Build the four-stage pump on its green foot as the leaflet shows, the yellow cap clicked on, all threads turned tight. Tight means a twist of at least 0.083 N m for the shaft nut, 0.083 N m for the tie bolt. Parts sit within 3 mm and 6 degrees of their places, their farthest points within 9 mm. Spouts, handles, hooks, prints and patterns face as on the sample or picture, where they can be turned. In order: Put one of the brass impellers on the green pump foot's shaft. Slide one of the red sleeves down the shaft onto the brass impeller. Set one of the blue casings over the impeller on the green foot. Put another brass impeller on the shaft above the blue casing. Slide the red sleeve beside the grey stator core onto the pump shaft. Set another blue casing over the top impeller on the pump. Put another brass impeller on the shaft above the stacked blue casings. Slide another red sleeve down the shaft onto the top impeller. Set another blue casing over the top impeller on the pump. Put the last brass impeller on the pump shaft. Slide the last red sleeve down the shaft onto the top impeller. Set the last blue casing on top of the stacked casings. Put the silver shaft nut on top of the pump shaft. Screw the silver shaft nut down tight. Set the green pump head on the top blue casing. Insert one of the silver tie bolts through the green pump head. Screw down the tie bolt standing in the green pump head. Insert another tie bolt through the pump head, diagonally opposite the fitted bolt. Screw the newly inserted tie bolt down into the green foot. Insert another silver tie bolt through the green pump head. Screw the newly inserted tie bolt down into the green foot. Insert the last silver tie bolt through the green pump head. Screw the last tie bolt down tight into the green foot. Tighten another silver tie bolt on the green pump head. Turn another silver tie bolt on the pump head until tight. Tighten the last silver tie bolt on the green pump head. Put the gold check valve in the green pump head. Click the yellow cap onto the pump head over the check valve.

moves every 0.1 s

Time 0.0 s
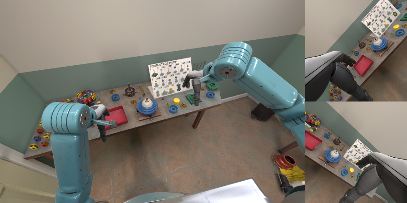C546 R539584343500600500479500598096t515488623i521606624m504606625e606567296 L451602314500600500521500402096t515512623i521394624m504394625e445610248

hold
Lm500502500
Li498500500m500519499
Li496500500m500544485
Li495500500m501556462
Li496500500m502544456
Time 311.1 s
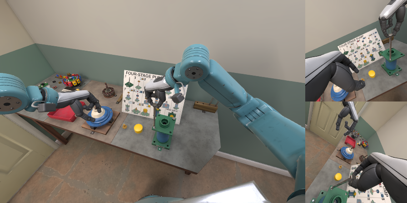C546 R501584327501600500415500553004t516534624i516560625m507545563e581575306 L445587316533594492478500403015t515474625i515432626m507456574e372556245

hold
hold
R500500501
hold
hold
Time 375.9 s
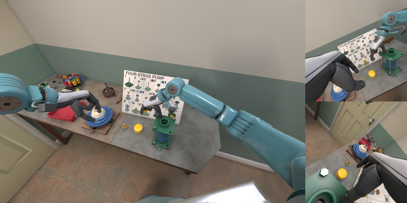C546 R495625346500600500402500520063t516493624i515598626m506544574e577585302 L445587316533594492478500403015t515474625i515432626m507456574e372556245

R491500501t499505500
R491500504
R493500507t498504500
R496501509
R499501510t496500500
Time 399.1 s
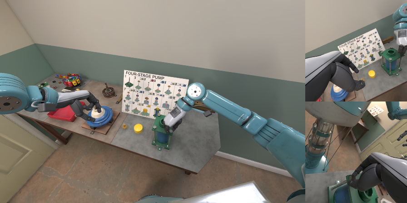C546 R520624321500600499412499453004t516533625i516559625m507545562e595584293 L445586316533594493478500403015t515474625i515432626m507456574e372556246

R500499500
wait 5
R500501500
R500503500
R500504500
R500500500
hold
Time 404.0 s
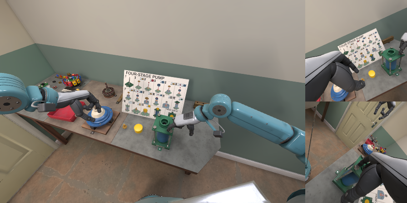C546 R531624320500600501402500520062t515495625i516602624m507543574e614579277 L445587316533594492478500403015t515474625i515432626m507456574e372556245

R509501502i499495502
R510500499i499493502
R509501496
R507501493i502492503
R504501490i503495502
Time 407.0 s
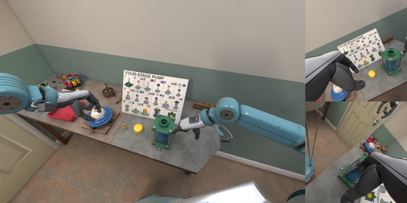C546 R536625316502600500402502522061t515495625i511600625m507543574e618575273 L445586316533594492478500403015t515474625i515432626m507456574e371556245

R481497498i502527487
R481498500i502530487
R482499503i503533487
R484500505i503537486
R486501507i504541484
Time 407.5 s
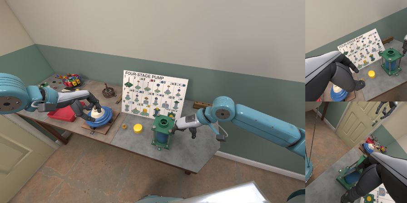C546 R533624317501600500402501522055t515495625i513587627m507543574e615578275 L445586316533594493478500403015t515474625i515432626m507456574e371556246

R488501509i505543484
R490501510i504545483
R492501510i503545482
R494501509
R496502509i501545482
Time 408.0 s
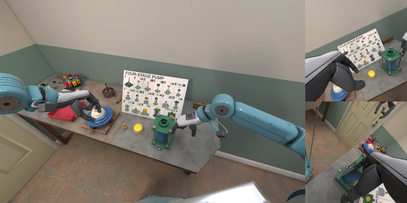C546 R534624320501600500402501520055t515495625i519588628m507543574e615578276 L445586316533594493478500403015t515474625i515432626m507456574e371556246

R498502507
R499501505i498542482
R499501502i496539482
R498500500i495536483
Ri494534483
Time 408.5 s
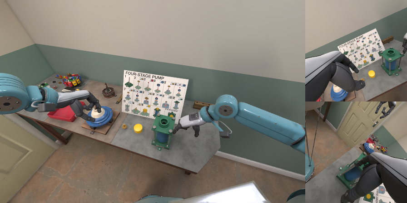C546 R537625319501600500402501519061t515495625i520600626m507543574e617575274 L445586316533594493478500403015t515474625i515432626m507456574e371556246

Ri494531484
R492498504i494529484
Ri493529485
Ri492528486
R495498503i492527486
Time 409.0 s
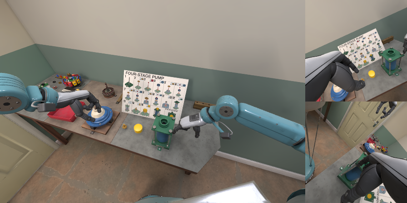C546 R537625318502600499402502519062t515495625i517602624m507543574e618575274 L445586316533594493478500403015t515474625i515432626m507456574e371556246

R498498499i492526486
R499497498i493525487
Ri495522488
R496497502i497519490
Ri498516492
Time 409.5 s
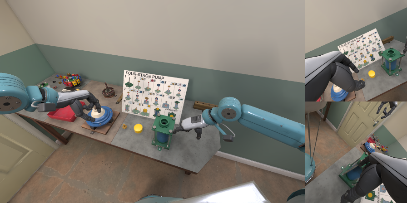C546 R539625316502600499402502520065t515495625i511607622m507543574e619573273 L445586316533594493478500403015t515474625i515432626m507456574e372556246

R495497503i499515493
R494497503i500513494
R488495502501501502500i501512495
R482494500502501503500i501511495
R481495499i501513495
R482496498i502517494
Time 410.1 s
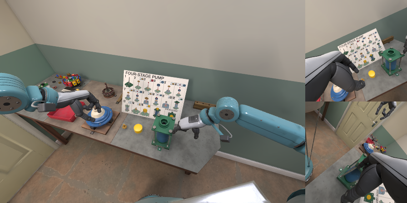C546 R535624316501600501402501522059t515495625i512596625m507543574e618575273 L445586316533594492478500403015t515474625i515432626m507456574e372556245

R483497499500500502500i503520494
R483498501i504524493
R484499504i505528492
R485499506i505533491
R487500508i506537490
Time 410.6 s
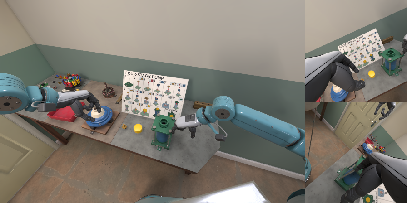C546 R532624317500600501403500523053t515495625i514583627m507543574e615578275 L445586316533594493478500403015t515474625i515432626m507456574e371556246

R488500509i505541488
R490501509i504545486
R492501510i502548484
R494501510i503550482
R496501509i499550481
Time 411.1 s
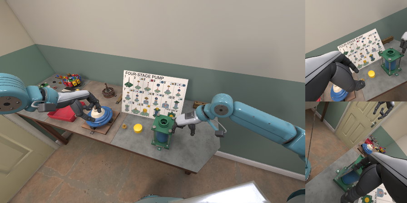C546 R532624320500600500402500521053t515495625i521583628m507543574e614578277 L445586316533594493478500403015t515474625i515432626m507456574e371556246

R497501507i496548481
R498500505i494545481
R498500503i492542481
R497499501i491538482
R495499498i490534483
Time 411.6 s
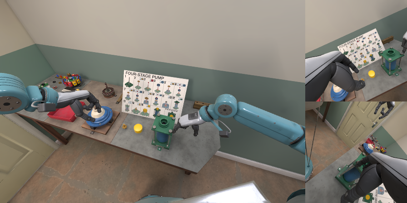C546 R536624319500600500402500520060t515495625i520597626m507543574e617576275 L445586316533594493478500403015t515474625i515432626m507456574e371556246

R493498496
R490498496
R488497496i494528485
R485497497
R483497498i498529486
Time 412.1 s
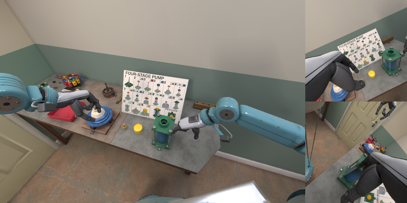C546 R535625316501600501402500522060t515495625i511597625m507543574e618575273 L445586316533594493478500403015t515474625i515432626m507456574e371556246

R482498500i500531486
R480498502i501533486
R480499504i501536485
R481499506i502540484
R484500508i503544483
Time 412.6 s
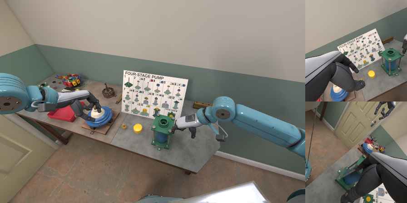C546 R532624317500600501403500523054t515495625i512585627m507543574e615578275 L445586316533594493478500403015t515474625i515432626m507456574e371556246

R486500510i503546482
R487501511i504547482
R490501512
R493501511i501550482
R495501510i500550482
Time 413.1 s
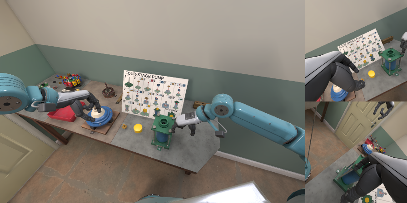C546 R532624320499600501402499521053t515495625i520582627m507543574e614578277 L445586316533594493478500403015t515474625i515432626m507456574e371556246

R497501508i497549482
R498501506i495546482
R497500501i494543482
R496500496i496536483
R502500492i499489506
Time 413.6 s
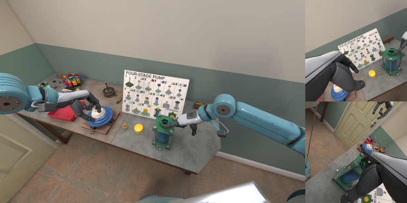C546 R534624320499600501402499521075t515495625i515627612m507543574e617577275 L445587316533594492478500402015t515474625i515432626m507456574e372556245

R504500491i500473514
R500500491i501472514
R496500493i501481507
R495502493i502481506
R495502494i503480506
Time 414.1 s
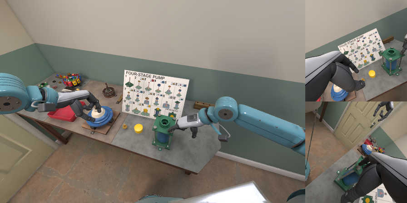C546 R533623317498600501402498522065t515495625i514608622m507543574e618576273 L445587316533594492478500403015t515474625i515432626m507456574e373556245

R495503498i502481505
R494502502i501484503
R494501505
R496501507i499495500
R498501509i498499500
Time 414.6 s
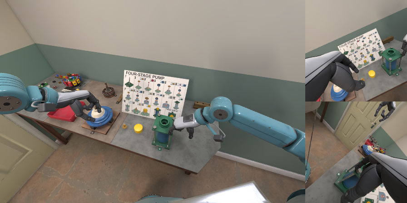C546 R530624317499600501402499521056t515495625i518589627m507543574e615579276 L445586316533594493478500403015t515474625i515432626m507456574e372556246

R500500511i497503500
R502500512i497504499
R505501511i496502499
R507501507i497501499
R508500505
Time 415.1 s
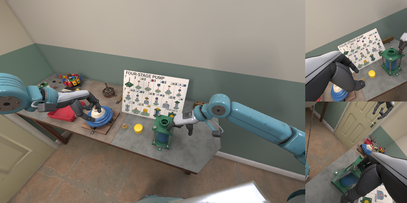C546 R530624321499600501402499521060t515495625i514596625m507543574e614580277 L445586316533594492478500403015t515474625i515432626m507456574e372556245

R509500502i499500500
R509500500i501500500
R508500497
R507500494
R504500492i502500501
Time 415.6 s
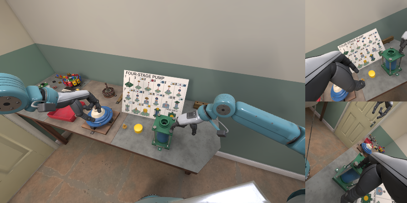C546 R535624321499600501402499522060t515495625i513598625m507543574e617577275 L445586316533594492478500403015t515474625i515432626m507456574e372556245

R502500490
R498500489
R494500488i505499501
R491501488i506502500
R488501490i506506499
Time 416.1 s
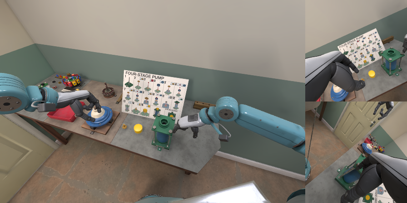C546 R534624317499600501403499523057t515495625i514590627m507543574e618576273 L445586316533594492478500403015t515474625i515432626m507456574e372556245

R488500498i504510498
R489500502i502512498
R492500505i501508498
R494500506i501505499
R497500507i497499500
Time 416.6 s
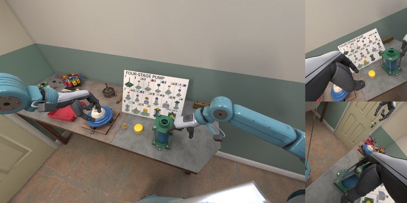C546 R530624317499600501402499522062t515495625i519602625m507543574e614579276 L445586316533594492478500403015t515474625i515432626m507456574e372556245

R499500508i496497501
R501500508
R503500507
R505500505i500498500
R507500504
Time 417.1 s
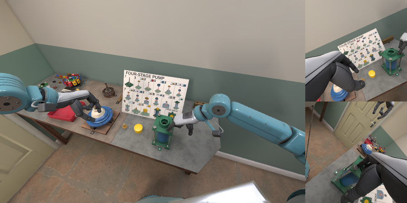C546 R531624321499600501402499522061t515495625i515599626m507543574e614580277 L445586316533594492478500403015t515474625i515432626m507456574e372556245

R508500503
R508500501
R508500501
R507499503i500498500
R504499503
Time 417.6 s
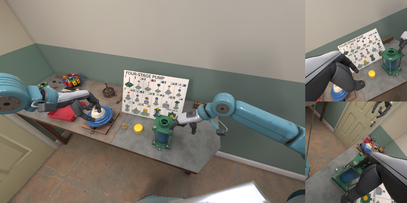C546 R535624322499600501402499522061t515495625i515599625m507543574e616577276 L445586316533594492478500403015t515474625i515432626m507456574e372556245

Ri500499500
hold
Ri500501500
hold
R499501501
R497501502
hold
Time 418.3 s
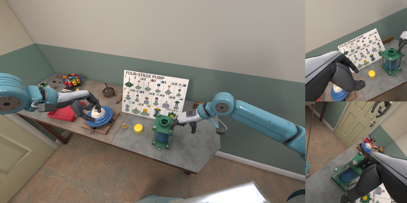C546 R534624323499600501402499522061t515495625i515599625m507543574e615578276 L445586316533594492478500403015t515474625i515432626m507456574e372556245

hold
R499500500
hold
R500500500
R501500499
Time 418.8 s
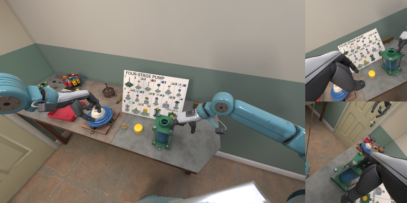C546 R534624323499600501402499522061t515495625i515599625m507543574e615578277 L445587316533594492478500403015t515474625i515432626m507456574e372556245

R504501493
R507502487499499499500
R506502487
R503501488
R499500488i503500501
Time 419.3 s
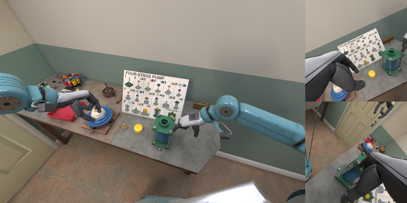C546 R537624318500600500402500522059t515495625i513596625m507543574e618575273 L445587316533594492478500403015t515474625i515432626m507456574e372556245

R495500488i504501501
R492500491
R491501495i502503499
R490501499
R490501501i501505498
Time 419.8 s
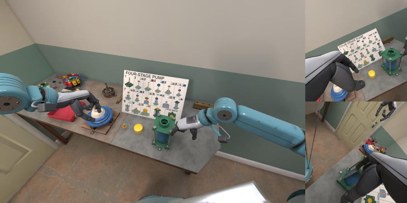C546 R533624315500600500402500521059t515495625i517596626m507543574e617577274 L445586316533594493478500403015t515474625i515432626m507456574e372556246

R492501504i500506498
R494500507i499505499
R496500508
R499500507i499501500
R501500507i499499500
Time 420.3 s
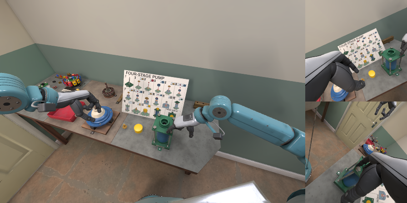C546 R531625318500600500402500521063t515495625i516603624m507543574e614579276 L445586316533594493478500403015t515474625i515432626m507456574e372556245

R503500508i498497501
R505500507
R507500505i499495501
R509500502
R510500499i500493501
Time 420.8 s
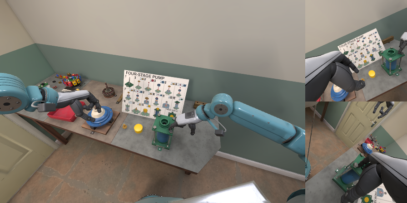C546 R534624321500600500402500521062t515495625i514601624m507543574e615578276 L445587316533594492478500403015t515474625i515432626m507456574e372556245

R509501496
R507501493i501495501
R504500491i502497501
R502500489
R498500489i503500501
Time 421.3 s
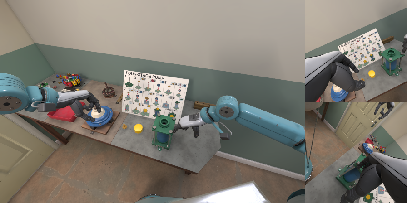C546 R536624317500600500402500521059t515495625i515595626m507543574e618575274 L445587316533594492478500403015t515474625i515432626m507456574e372556245

R495501491i503502500
R493500494i501503500
R492500496i500504499
R490500499i500507499
R490500502i500510498
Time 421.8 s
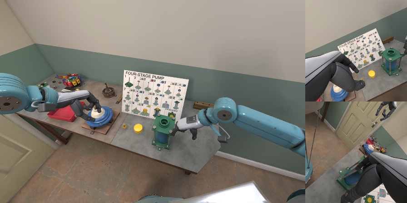C546 R533624316500600500402500521055t515495625i515587627m507543574e617577274 L445586316533594493478500402015t515474625i515432626m507456574e372556246

R490500504i500514497
R491501506i500519496
R493501508i500523495
R495501510i499529494
R497501512i498532493
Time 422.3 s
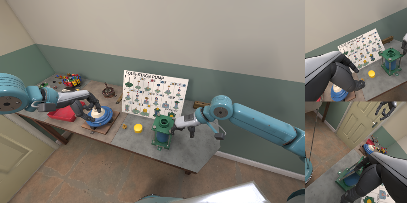C546 R531624318500600499402500520052t515495625i518581627m507543574e614579276 L445586316533594493478500403015t515474625i515432626m507456574e372556246

R499502513i497536492
R501502513i497539490
R503502512i494541488
R503502510i493541485
R502501506i492541484
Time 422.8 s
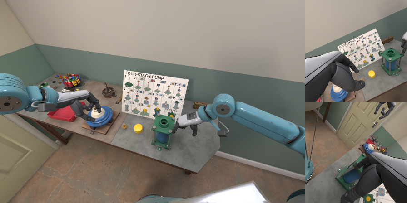C546 R535625320500600499402501519057t515495625i518591628m507543574e615577276 L445586316533594493478500403015t515474625i515432626m507456574e371556246

R501500503i494540483
R500500500i493537482
R497499498i492533484
R495498496i493531484
R496496496
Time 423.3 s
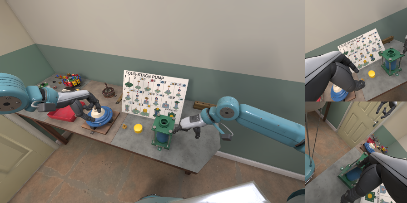C546 R538625317502600499402502520063t515495625i511603624m507543574e618575273 L445586316533594493478500403015t515474625i515432626m507456574e372556246

R498496497i497527486
R497496499i499524487
R495496500i501521489
Ri502517492
Ri503515494
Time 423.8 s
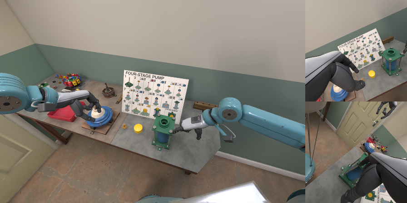C546 R539625316502600500402502521065t515495625i511609621m507543574e620573272 L445586316533594493478500403015t515474625i515432626m507456574e372556245

Ri504513495
R495497502i504511495
R496498503i504510496
R497499503i504508497
Ri503507498
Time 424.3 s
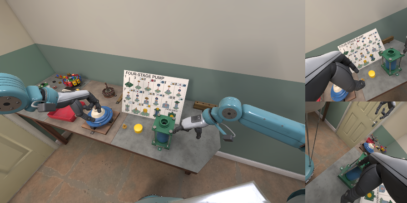C546 R539625317501600500402501521065t515495625i515607622m507543574e620573272 L445586316533594493478500403015t515474625i515432626m507456574e372556246

Ri502506499
Ri502504499
Ri502503499
R496499500i501502499
R491499498i501501499
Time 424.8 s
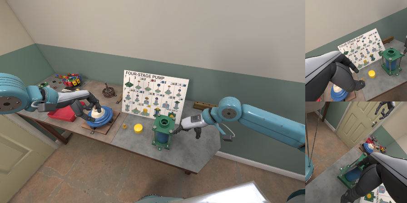C546 R538625317500600500402500521062t515495625i516602625m507543574e620574272 L445586316533594492478500403015t515474625i515432626m507456574e372556245

R487499496i500502499
R486499496i500504498
R488500498i500506497
R490500501i499506496
R492500503i499505496
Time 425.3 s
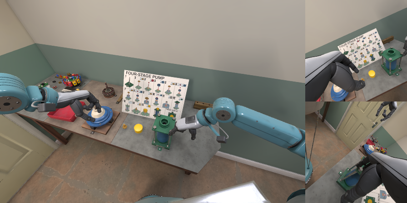C546 R532624315500600500402500521062t515495625i516601625m507543574e617578274 L445587316533594492478500403015t515474625i515432626m507456574e372556245

R493500505i498505496
R495500506i499499500
R497500507i499496503
R499500507i500494503
R501500507
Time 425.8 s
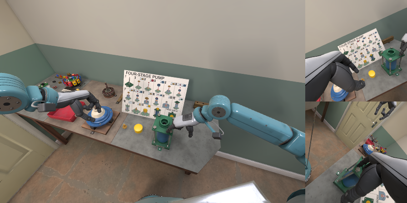C546 R530624319500600500402500521061t515495625i515600625m507543574e614580277 L445586316533594492478500403015t515474625i515432626m507456574e372556245

R504500507
R506500506
R507500505i500497501
R508500502
R509500499i500495501
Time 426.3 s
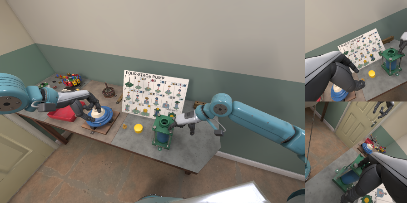C546 R533624321500600500402500521062t515495625i514602625m507543574e615579277 L445587316533594492478500403015t515474625i515432626m507456574e372556245

R509501496
R508501494i501494502
R508500494i502495502
R508499496i503496501
hold
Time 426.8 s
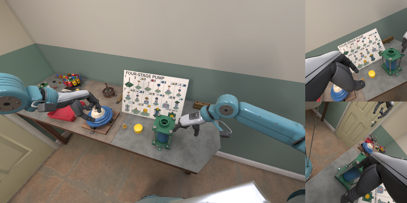C546 R537624320500600500402500521059t515495625i515594626m507543574e618575274 L445587316533594492478500403015t515474625i515432626m507456574e372556245

R502500499i501501500
Ri500504499
hold
hold
R500491498500499500500
R501483494500498500500t500502500i499497500
